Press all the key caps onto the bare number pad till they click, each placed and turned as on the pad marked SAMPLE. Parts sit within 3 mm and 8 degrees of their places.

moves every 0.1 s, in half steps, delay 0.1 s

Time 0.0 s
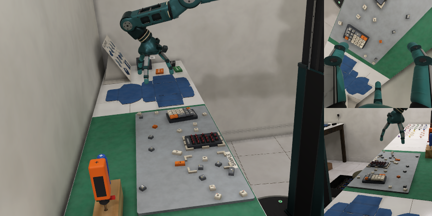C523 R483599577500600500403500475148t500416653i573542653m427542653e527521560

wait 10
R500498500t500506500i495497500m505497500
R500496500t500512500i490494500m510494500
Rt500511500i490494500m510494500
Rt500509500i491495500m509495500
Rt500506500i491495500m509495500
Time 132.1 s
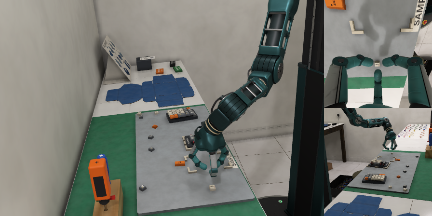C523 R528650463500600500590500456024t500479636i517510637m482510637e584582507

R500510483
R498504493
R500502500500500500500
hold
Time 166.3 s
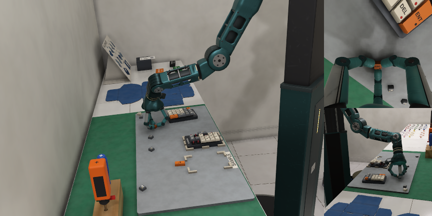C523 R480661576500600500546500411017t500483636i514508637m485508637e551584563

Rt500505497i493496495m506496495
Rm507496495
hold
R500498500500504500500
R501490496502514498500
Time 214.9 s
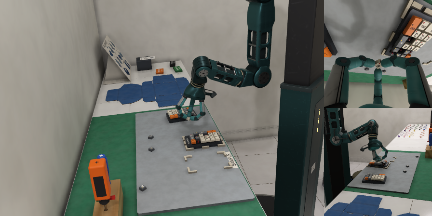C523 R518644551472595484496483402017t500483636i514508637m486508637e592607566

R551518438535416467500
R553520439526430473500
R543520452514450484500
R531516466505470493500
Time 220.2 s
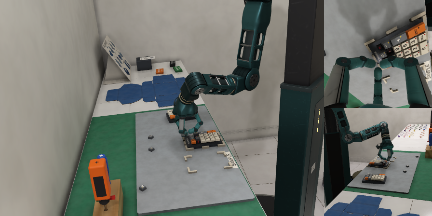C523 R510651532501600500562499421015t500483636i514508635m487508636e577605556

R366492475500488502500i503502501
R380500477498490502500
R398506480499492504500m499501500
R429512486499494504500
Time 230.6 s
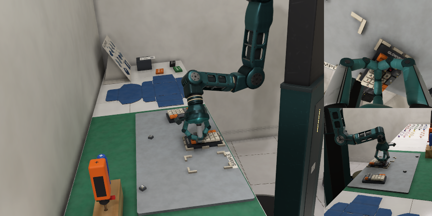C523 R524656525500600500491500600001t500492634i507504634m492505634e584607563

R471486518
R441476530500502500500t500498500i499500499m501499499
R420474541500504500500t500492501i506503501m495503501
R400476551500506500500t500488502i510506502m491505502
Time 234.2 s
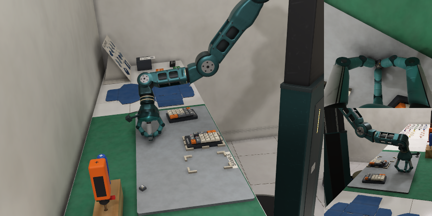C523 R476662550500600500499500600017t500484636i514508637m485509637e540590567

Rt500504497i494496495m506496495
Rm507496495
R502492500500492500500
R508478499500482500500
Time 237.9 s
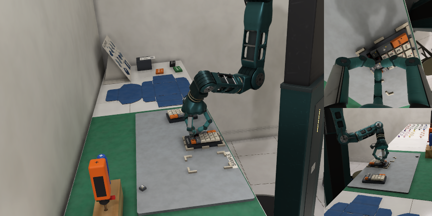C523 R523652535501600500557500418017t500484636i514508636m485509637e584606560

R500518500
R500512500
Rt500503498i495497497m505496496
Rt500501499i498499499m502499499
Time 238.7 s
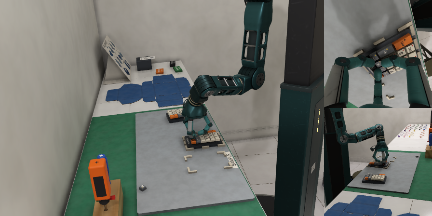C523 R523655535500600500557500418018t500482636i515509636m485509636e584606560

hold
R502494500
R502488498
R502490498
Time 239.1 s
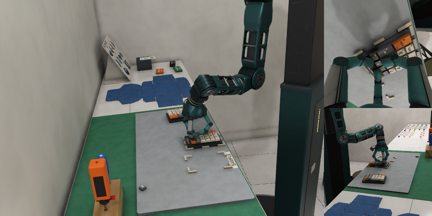C523 R523654535501600500557500418022t500480636i517510636m483510636e584606560

hold
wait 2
Rt500505500i496498500m504497500
hold
Rt500505500i496498500
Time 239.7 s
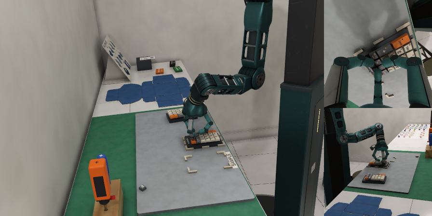C523 R523653535501600500557500418018t500483636i515509636m485509637e584606560

R500502500t500504500i496498500m505497500
R500504500t500504500i496498500
R500506500500500502500t500499500i499500500m501499500
R500510500t500502499i496498498m503498498
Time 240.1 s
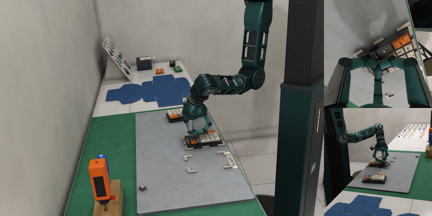C523 R523654535500600500557500418007t500488636i511506636m490506637e584606560

R500514500t500502500i498499500m501499500
R500514500t500502500i498499499m503499499
R502516500t500502499i496498498m504498498
Rt500504498i494496496m506496496
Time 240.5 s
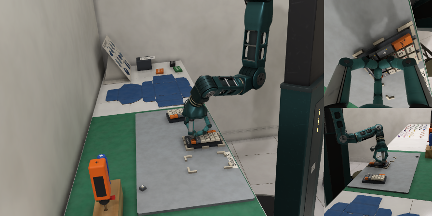C523 R523655535499600500557500418004t500489635i509505635m492505635e585606560

hold
hold
R493496491
R483480477502500498500
R466464455502498498500t500498500i498499499m501500499
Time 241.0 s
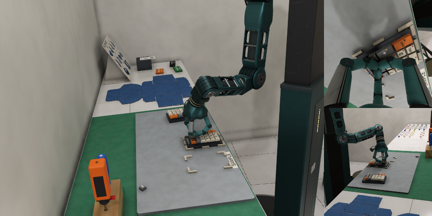C523 R523656534499600500557500418001t500492634i508505634m493504634e584606560

R452452437500494500500t500492502i505503501m494503501
R440448423498492500500t500488502i509505502m489506502
R435448414500492500500i510506502
R432450410500492500500
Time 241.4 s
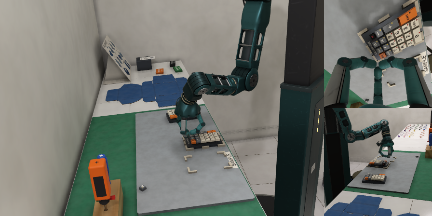C523 R514647522500600500560500420011t500485636i511507635m489506635e573604550

R430452407500492500500i503502500
R428454405498490500500
R430454407498490502500
R437458414498492502500
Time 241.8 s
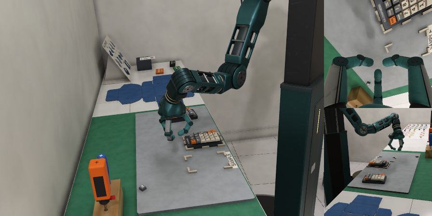C523 R499637503500600501565500424024t500479637i518510636m482510637e557593534

R444464424497492504500
R457474444498494502500
R473484464500498500500
R486492482
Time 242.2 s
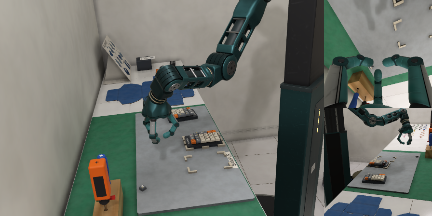C523 R488630487500600500569500427024t500479637i518510636m482510637e547579521

hold
hold
hold
hold
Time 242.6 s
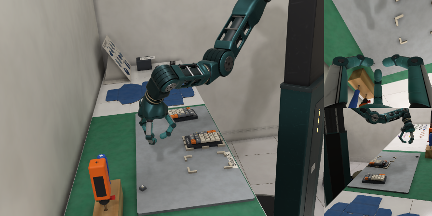C523 R486629485500600500569500427024t500479637i518510636m482510637e545576519

R498500502
B500500501
B500500502
R500500502 B500500504
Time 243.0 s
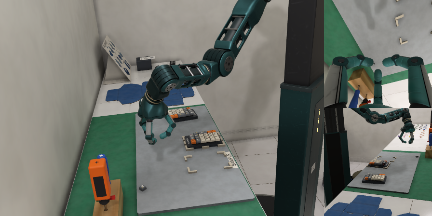C523 R486629485500600500569500427024t500479637i518510636m482510637e545576519

R499500504 B500500505
R497500504500502500500 B500500505
R497500506 B500500506
R495498509500502500500 B500500507
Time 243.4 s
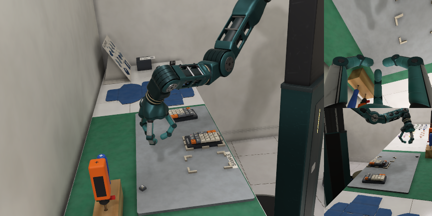C523 R486629484500600500569500428024t500479637i518510636m482510637e545576518

R496500512500502500500 B500500508
R494500511500504500500 B500500508
R494500511 B500500509
R492500513500502500500 B500500510
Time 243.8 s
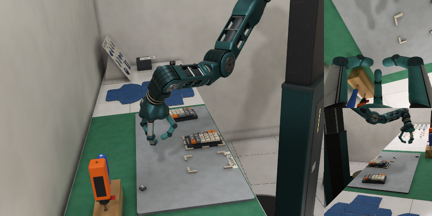C523 R487629484500600500569500428024t500479637i518510636m482510637e545576518

R491500515500504500500 B500500511
R491500517 B500500512
R491498517500504500500 B500500513
R490500518500504500500 B500500514
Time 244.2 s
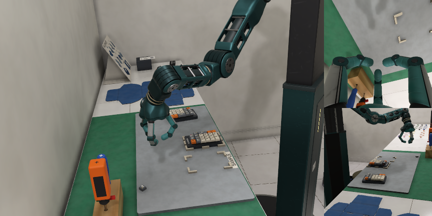C523 R487629483500600500570500429024t500479637i518510636m482510637e545577518

R489500520500506500500 B500500514
R489500522500506500500 B500500515
R486500523500506500500 B500500515
R485500525 B500500516
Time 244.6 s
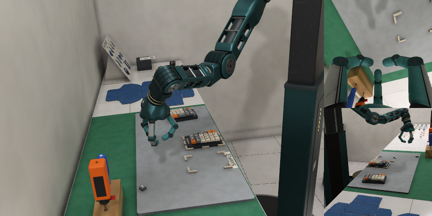C523 R488629482500600500570500429024t500479637i518510636m482510637e545577517

R487500526500506500500 B500500517
R487500525500506500500 B500500518
R484500527500506500500 B500500519
R483500528502506501500 B500500519
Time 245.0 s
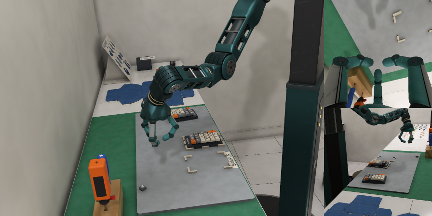C523 R488629481500600500571500430024t500479637i518510636m482510637e546578517

R482500530502508501500 B500500520
R484500530500508500500 B500500520
R483500532500508500500 B500500521
R481500534500508500500 B500500522
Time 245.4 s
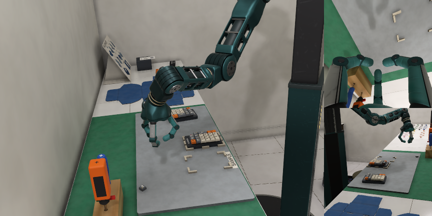C523 R488629481500600500571500430024t500479637i518510636m482510637e546579516

R481500533500508500500 B500500522
R480500535500508500500 B500500523
R479500535500508500500 B500500523
R478498536500508500500 B500500524
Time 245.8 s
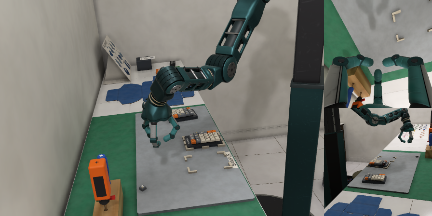C523 R489629480500600500572500430024t500479637i518510636m482510637e546580516

R479500536500510500500 B500500524
R477500538500510500500 B500500524
R478500538500510500500 B500500524
R477500540500508500500 B500500525
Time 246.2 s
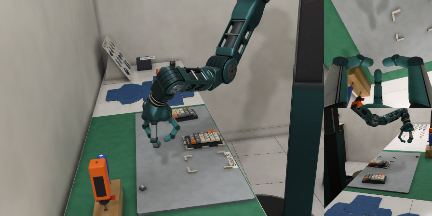C523 R489629479500600500572500430024t500479637i518510636m482510637e546581515

R478500540502508501500 B500500526
R477500540502510501500 B500500526
R476500540500510500500 B500500525
R475500541500510500500 B500500525
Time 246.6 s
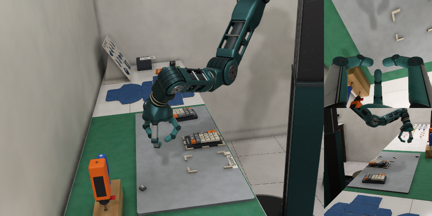C523 R490629479500600500572500431024t500479637i518510636m482510637e547583514

R476500541500510500500 B500500526
R477500542500510500500 B500500527
R476500542500510500500 B500500527
R475500541500510500500 B500500527
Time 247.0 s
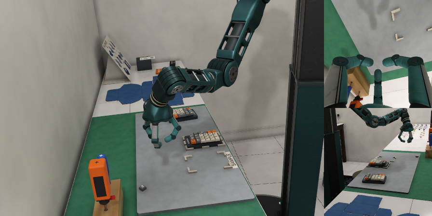C523 R490629478500600500573500431024t500479637i518510636m482510637e547584514

R474500541500510500500 B500500527
R474500543500510500500 B500500526
R474498544502510501500 B500500526
R474500543502510501500 B500500527
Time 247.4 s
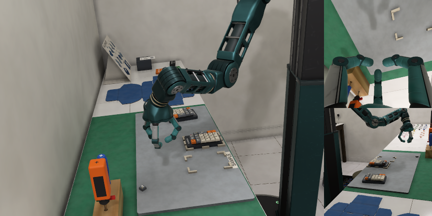C523 R490629478500600500573500432024t500479637i518510636m482510637e547585513

R476500543500510500500 B500500527
R475500542500512500500 B500500526
R474500542500512500500 B500500526
R473500544500510500500 B500500527
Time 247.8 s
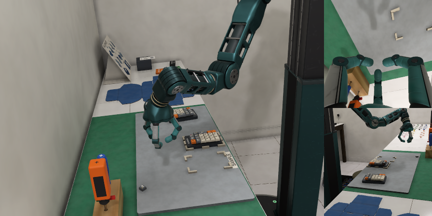C523 R490629478500600500573500431024t500479637i518510636m482510637e548585513

R475500543500510500500 B500500526
R476500542500510500500 B500500526
R475498541500510500500 B500500525
R474500541502510499500 B500500526
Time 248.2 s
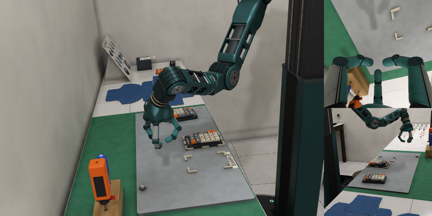C523 R490629478500600499573500432024t500479637i518510636m482510637e548586512

R475500542503510500500 B500500525
R474500541501510502500 B500500525
R476500541500510500500 B500500524
R477500539500510500500 B500500524
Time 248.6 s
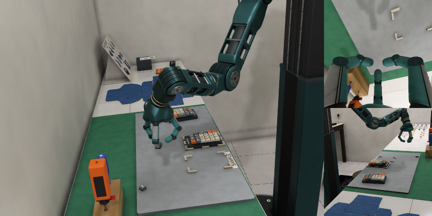C523 R490629478500600500573500432024t500479637i518510636m482510637e548587511

R476500539500510500500 B500500523
R477500537500508500500 B500500523
R477500537500508500500 B500500522
R478500536500508500500 B500500522
